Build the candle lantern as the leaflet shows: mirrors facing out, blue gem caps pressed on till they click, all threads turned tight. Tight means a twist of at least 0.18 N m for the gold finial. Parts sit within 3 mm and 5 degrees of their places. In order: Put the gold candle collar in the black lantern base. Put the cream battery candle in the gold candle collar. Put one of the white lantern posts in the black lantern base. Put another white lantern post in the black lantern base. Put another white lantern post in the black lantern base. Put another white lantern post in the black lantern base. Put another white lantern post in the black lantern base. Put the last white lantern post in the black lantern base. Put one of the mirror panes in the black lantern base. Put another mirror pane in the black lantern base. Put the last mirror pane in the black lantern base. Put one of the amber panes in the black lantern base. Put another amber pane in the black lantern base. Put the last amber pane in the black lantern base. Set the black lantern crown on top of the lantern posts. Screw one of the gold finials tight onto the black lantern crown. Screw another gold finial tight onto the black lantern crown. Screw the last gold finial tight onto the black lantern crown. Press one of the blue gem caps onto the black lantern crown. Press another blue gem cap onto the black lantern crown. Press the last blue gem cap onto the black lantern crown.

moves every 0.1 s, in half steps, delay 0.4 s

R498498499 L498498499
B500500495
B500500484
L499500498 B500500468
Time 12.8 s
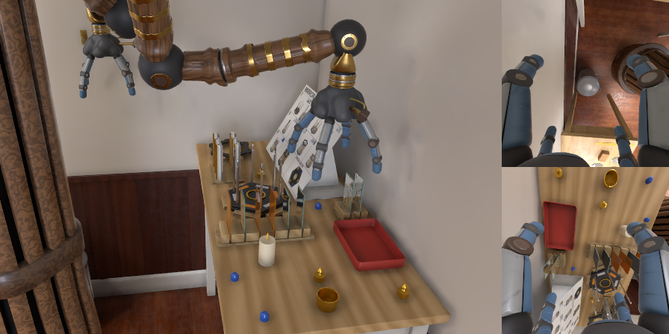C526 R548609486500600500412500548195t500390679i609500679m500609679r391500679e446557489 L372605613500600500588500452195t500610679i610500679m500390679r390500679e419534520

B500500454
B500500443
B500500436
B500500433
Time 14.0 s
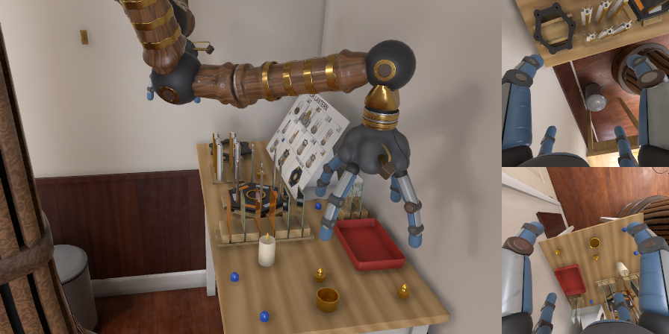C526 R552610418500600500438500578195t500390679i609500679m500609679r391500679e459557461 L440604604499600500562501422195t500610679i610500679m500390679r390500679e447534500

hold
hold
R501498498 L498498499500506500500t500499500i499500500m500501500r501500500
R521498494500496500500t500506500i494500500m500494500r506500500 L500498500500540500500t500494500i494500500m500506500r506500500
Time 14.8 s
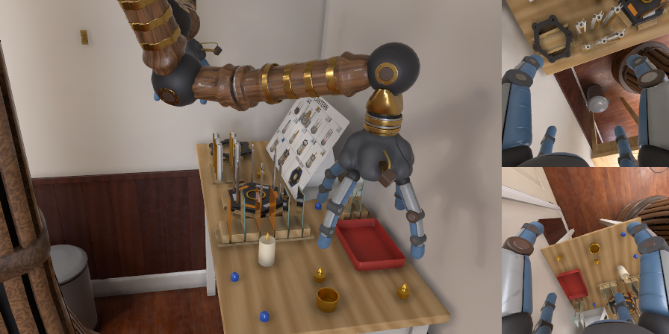C526 R554609415500600500438500579195t500392679i608500679m500608679r392500679e461557459 L443604604500600500549500413195t500608679i608500679m500392679r392500679e446536499

R562498486501492498500t500505500i489500500m500489500r511500500e561476494 L509500510500590500500t500495500i489500500m500511500r511500500
R538496489499484496500t500505500i489500500m500489500r511500500e534490488 L509500510500592500500t500495500i489500500m500511500r511500500
R513494496499472496500t500507500i489500500m500489500r511500500e506504486 L510500512499592498500t500493500i489500500m500511500r511500500
R500494500499466496500t500508500i489500500m500489500r511500500e486522467 L510498514498594499500t500492500i489500500m500511500r511500500
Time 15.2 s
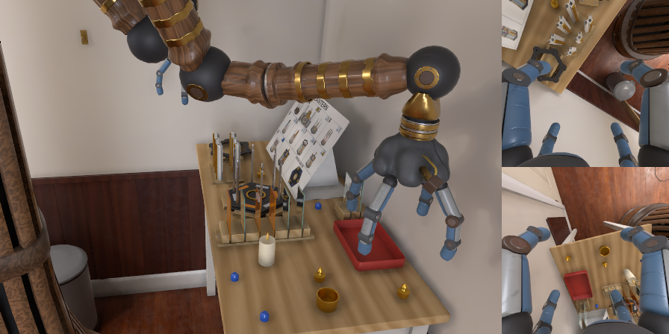C526 R569610411498600501433498574168t500405679i593500679m500593679r407500679e478551458 L445605605499600500485500401168t500595679i593500679m500407679r407500679e435546501

R498496499499464496500t500508500i489500500m500489500r511500500e476542432 L511498516499594498500t500491500i488500500m500512500r512500500
R498498499501466498500t500508500i489500500m500489500r511500500e475550409 L512500513499588498500t500491500i488500500m500512500r512500500
R498500499502470499500t500509500i489500500m500489500r511500500e480542406 L511500509499580498500t500491500i488500500m500512500r512500500
R498500499502472499500t500509500i488500500m500488500r512500500e485532413 L513498509499572498500t500491500i488500500m500512500r512500500
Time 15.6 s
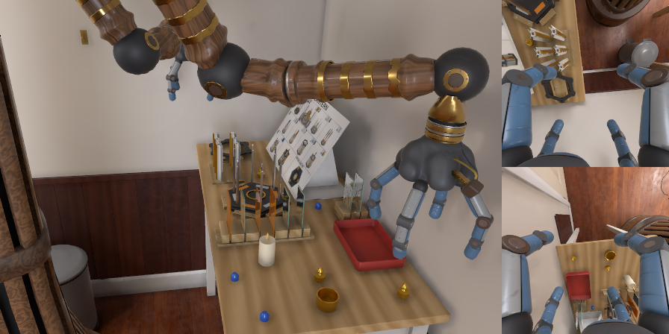C526 R575609410499600500420500560147t500413679i580500679m500580679r420500679e481552453 L448604607499600500422499437146t500587679i579500679m500421679r421500679e425554507

R498500499502476499500t500509500i488500500m500488500r512500500e491522428 L509498508501560498500t500491500i488500500m500512500r512500500
R496500499502482499500t500509500i488500500m500488500r512500500e493514442 L504500507501548498500t500490500i488500500m500512500r512500500
R496498501504484499500t500511500i487500500m500488500r512500500e497510447 L502500506499542498500t500488500i488500500m500512500r512500500
R496498501504484499500t500512500i487500500m500487500r513500500e497508449 L504500505499542498500t500488500i488500500m500512500r512500500
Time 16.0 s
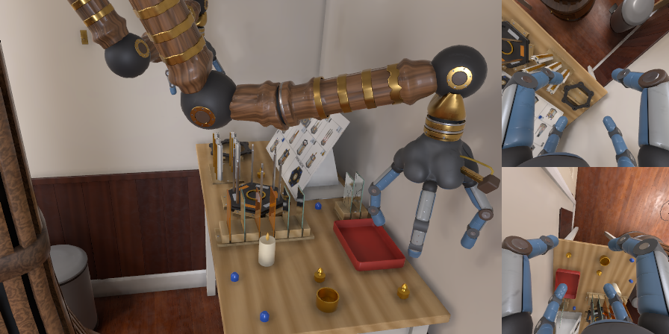C526 R575609409500600499408500538123t500424679i567500679m500567679r433500679e476562433 L451605610499600500400499496121t500575679i565500679m500435679r435500679e419557514

R496500499502486499500t500512500i487500500m500487500r513500500e499506454 L503498503501538498500t500488500i488500500m500512500r512500500
R496500499502488499500t500513500i494500500m500494500r506500500e499504461 L501498504502534499500t500487500i494500500m500506500r506500500
R498498499502488499500t500513500i495500500m500494500r506500500e502502464 L501498502500532500500t500487500i495500500m500505500r505500500
R498498499502488499500t500513500e502502464 L501500502500530500500t500498499i497500499m500503499r503500499
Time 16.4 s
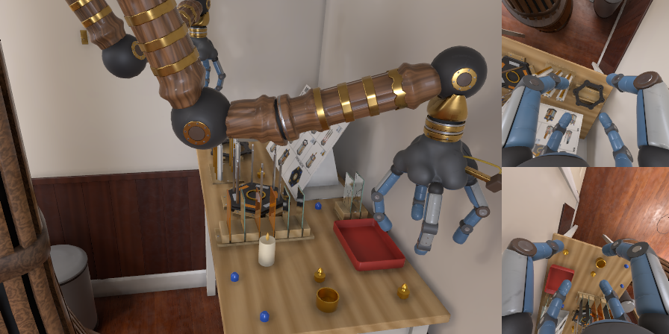C526 R575609410500600500403500525096t500437679i552500679m500552679r448500679e474565420 L453605611500600500405500532093t500562679i551500679m500449679r449500679e416558517

R498498501500488500500t500504498i490500497m500490497r510500497e504500463 L501500502500530500500t500493498i486500496m500514496r514500496
R496498501500488500500t500502500i499500500m500499500r501500500e504500463 L499500502499530498500t500495500i499500500m500501500r501500500
R498496501502488499500t500502500m500501500r499500500e504498463 L499498502499532498500t500493499i493500498m500507498r507500498
R498496501502488499500e506496463 L499498502500532500500t500501501i506500502m500494502r494500502
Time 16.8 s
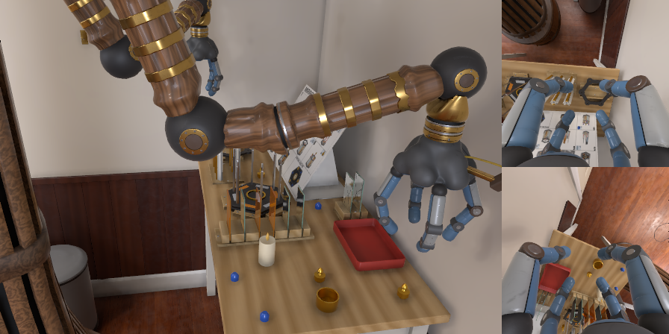C526 R575609410500600500401500515071t500453679i544500679m500544679r456500679e474565412 L454605612499600500417499556072t500548679i544500679m500456679r456500679e414559518

R498496499502488499500e505496461 L499498502502532499500t500500501
R498498499502488499500e505496461 L498500501501532498500t500500501
R498496501500488500500e507494460 L498500501499532498500
R496498501500488500500e508492458 L499500502500530500500
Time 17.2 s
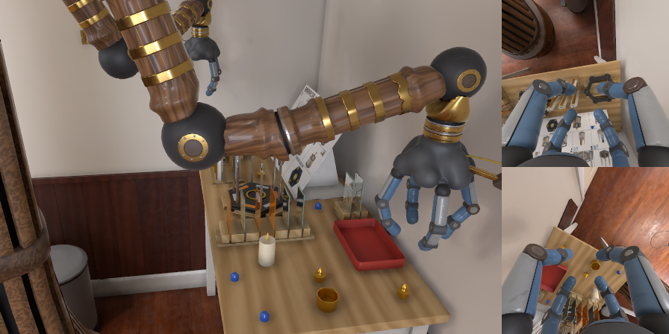C526 R575609410500600500400500506066t500457679i542500679m500542679r458500679e474565403 L454605612499600500433500574060t500543678i537500677m500463677r463500677e413559520

R498498501502486499500e510490449 L499500502500528500500
R498498501502482499500e511486440 L498498501500524500500
R498496499500480500500e515482437 L496498499500522500500
R496496499500476500500e519476430 L496498499500526500500
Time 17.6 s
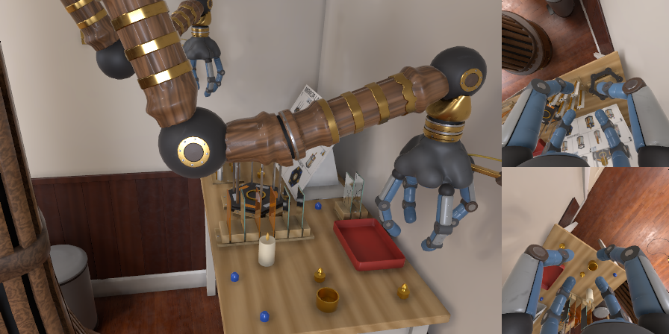C526 R575609410500600499400500496066t500457679i543500679m500543679r457500679e475564394 L454605613500600500454500589066t500543679i542500679m500458679r458500679e411560521

R498496501502472499500e526464413 L496500501499530498500
R498496501502468501500e534450398 L498500501499532498500
R498496499502464501500e543436393 L498498499502534499500
R496498499502470501500e542436408 L496498499502536499500
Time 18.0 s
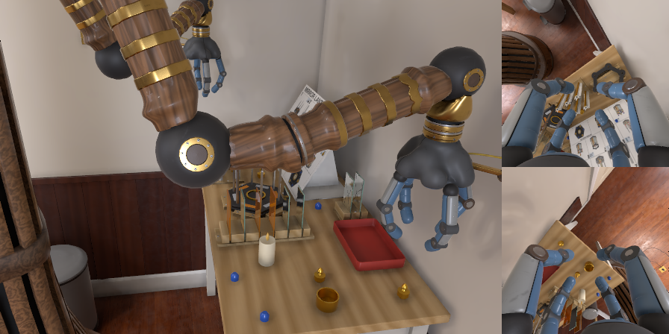C526 R575609410500600499402500480066t500457679i543500679m500543679r457500679e477561381 L454605613499600500472500596066t500543679i542500679m500458679r458500679e410560522

R496496499502484501500 L496500501500536500500
L496500501500534500500
R499494504 L496500501499534498500
L496500501499534498500
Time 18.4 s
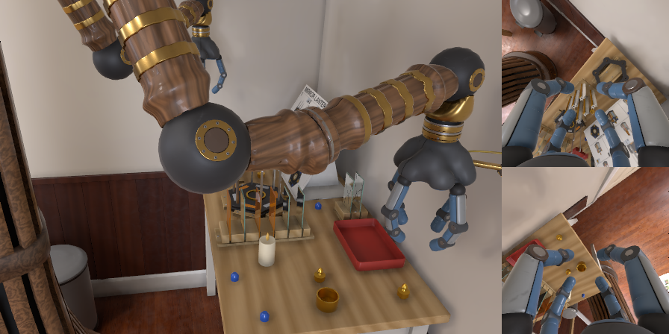C526 R575610409500600499410499457066t500457679i543500679m500543679r457500679e484549359 L455604612500600500499500600066t500543679i542500679m500458679r458500679e408561523

L498498501500528500500
L498496501500524500500e489502514
L498498501500522500500e470506526
L495500504500518500500e461506530
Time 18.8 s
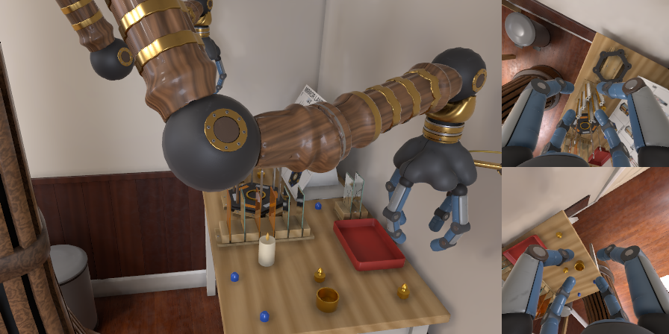C526 R575609410500600500411499455066t500457679i543500679m500543679r457500679e485548357 L454605613500600500526500597066t500543679i542500679m500458679r458500679e406562524

L494500502499514498500e463506530
L496500501499514498500e465504529
L498500501499514498500e465502529
L498498501499514498500e467500531
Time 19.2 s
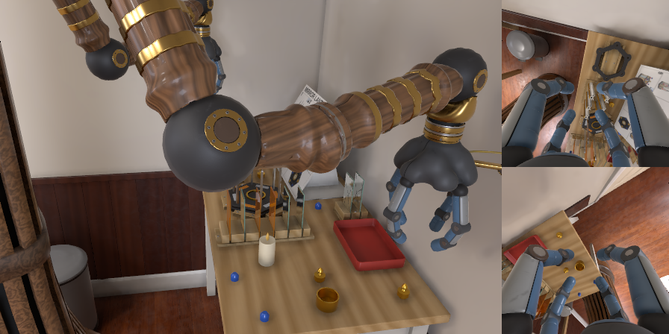C526 R575609409499600500411500455066t500457679i543500679m500543679r457500679e485548357 L455604613499600500542500591066t500543679i542500679m500458679r458500679e400563529

L498498499499514498500e469500530
L496500499499514498500e467498531
L496498501499514498500e468496532
L498498501499514498500e470494534
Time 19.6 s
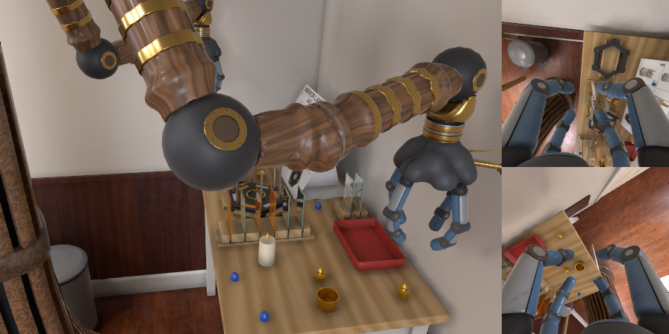C526 R575609410500600500411500455066t500457679i543500679m500543679r457500679e485548357 L455604613500600500552500586066t500543679i542500679m500458679r458500679e392564535

L498500501499516498500e469492536
L496500501500518500500e464490542
L496498501500518500500e463488544
L498498499498518499500e462486547
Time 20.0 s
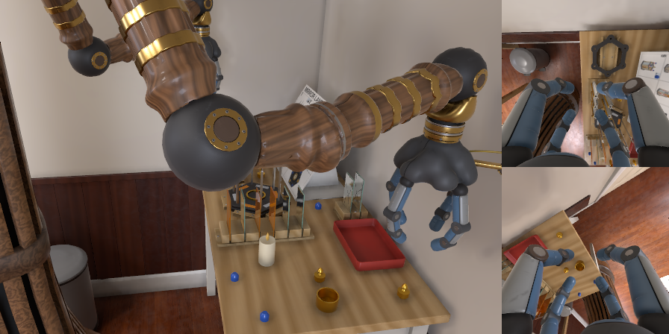C526 R575609410500600500411500455066t500457679i543500679m500543679r457500679e485548357 L455604613500600501561500579066t500543679i542500679m500458679r458500679e384563541

L498498501498520499500e458480554
L498498501499524498500e452472564
L496498501499528498500e446462572
L496500501498532499500e444448585
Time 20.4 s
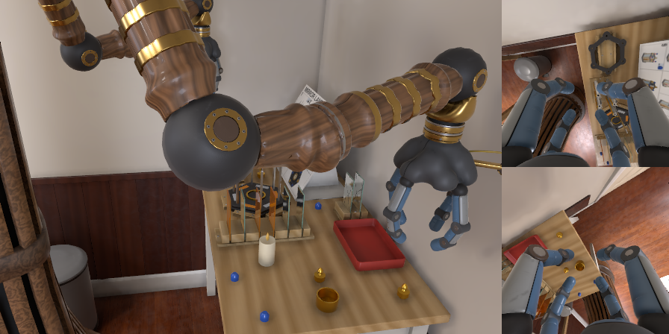C526 R575609410500600500411500455066t500457679i543500679m500543679r457500679e485548357 L455604613500600501572500570066t500543679i542500679m500458679r458500679e376561550

L496500501498532499500e446438591
L496498499498520499500e468456562
hold
hold
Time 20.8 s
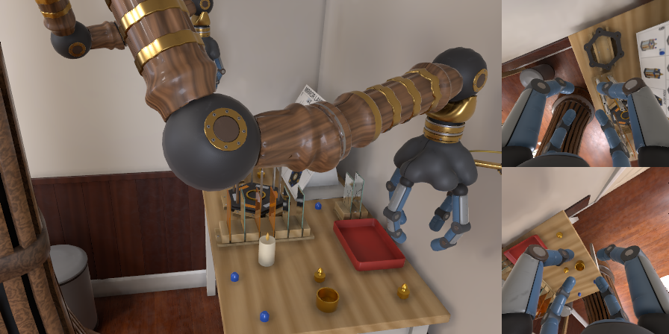C526 R575609410500600500411500455066t500457679i543500679m500543679r457500679e485548357 L455605613500600501585500553066t500543679i542500679m500458679r458500679e364553565

hold
hold
L498498501
R496498499 L496498501
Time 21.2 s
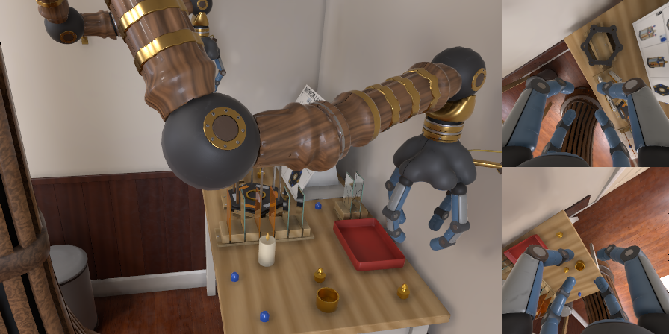C526 R575609410500600500411500455066t500457679i543500679m500543679r457500679e485548358 L454605613500600500589500545066t500543679i542500679m500458679r458500679e359548573

R495496497
hold
hold
hold
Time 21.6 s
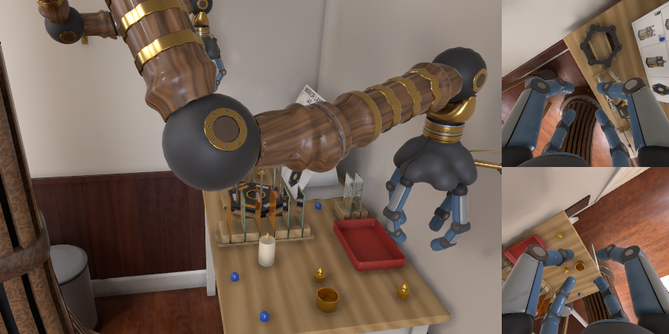C526 R575609410500600500411500455066t500457679i543500679m500543679r457500679e485548357 L454605613500600500589500545066t500543679i542500679m500458679r458500679e359548572

L498498499
hold
Re505502496 Le504502507
L498498501
R496496501e508510498 Le505508509
Re508514498 Le505514509
Re510516497 L496498499e505516509
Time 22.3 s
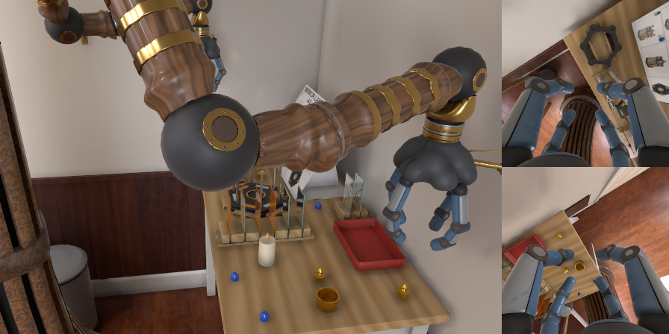C526 R575609409500600500411500455066t500457679i543500679m500543679r457500679e485548357 L454604613500600500589500545066t500543679i542500679m500458679r458500679e359548573

Re510516497 Le505514511
Re510518497 Le506516513
Re512520497 Le508520512
Re513522496 Le508522512
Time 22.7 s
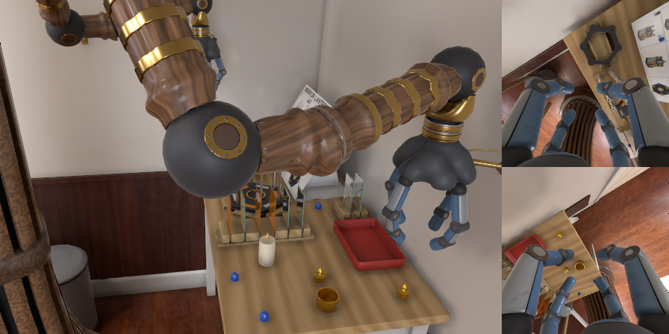C526 R574609410500600500411500455066t500457679i543500679m500543679r457500679e485551356 L454604613500600500589500545066t500543679i542500679m500458679r458500679e359551574

Re513524496 Le508522514
Re514526498 L498498501e507522517
Re516526497 Le509524516
Re517526495 Le509526516
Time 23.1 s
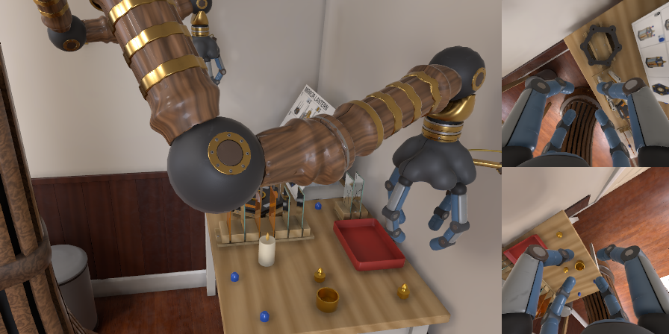C526 R574609409500600500411500455066t500457679i543500679m500543679r457500679e487556355 L454604613500600500589500545066t500543679i542500679m500458679r458500679e359556576

Re517526495 Le510526518
Re518528497 Le510526518
Re518528497 Le510526518
Re518528497 Le510524518
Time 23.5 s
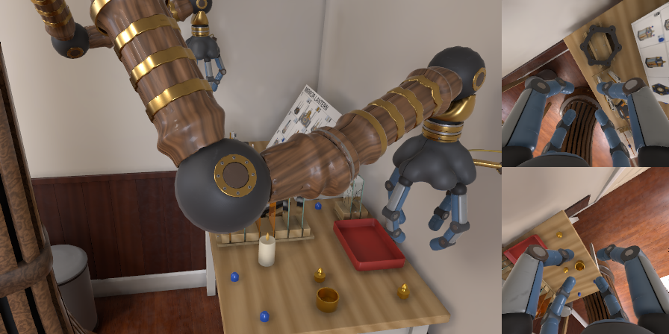C526 R574609410500600500411500455066t500457679i543500679m500543679r457500679e489562353 L454604613500600500589500545066t500543679i542500679m500458679r458500679e360562579

Re518526499 Le508522521
Re518526499 Le502512529
Re518524499 Le498502536
Re519520494 Le496500535
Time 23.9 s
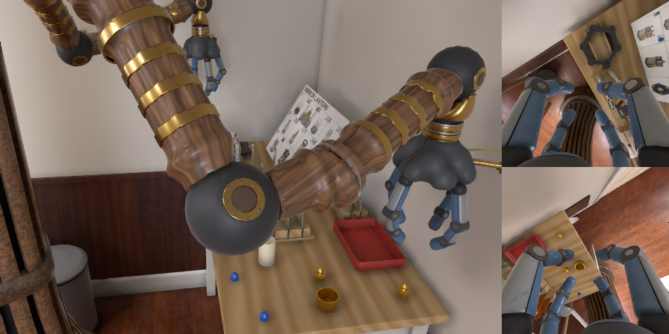C526 R574609409500600500411500455066t500457679i543500679m500543679r457500679e492569352 L454604613500600500589500545066t500543679i542500679m500458679r458500679e361569582

Re522514489 Le497502532
Re525508484 Le499502532
Re525504480 Le500502529
Re523502481 Le500502529
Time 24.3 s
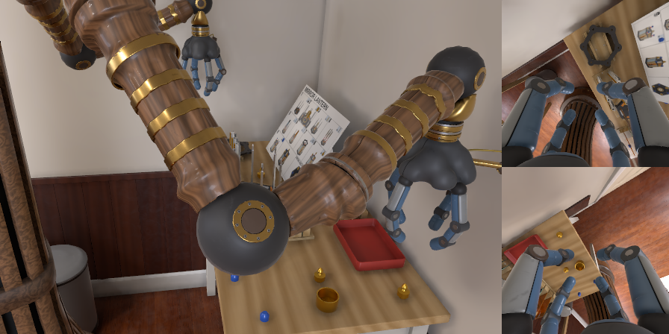C526 R574609409500600500411500455066t500457679i543500679m500543679r457500679e495574351 L454604613500600500589500545066t500543679i542500679m500458679r458500679e360571588

Re522504483 Le502502527
Re523504485 Le503504524
Re521506486 Le502506522
Re519506488 L498500499e504506522
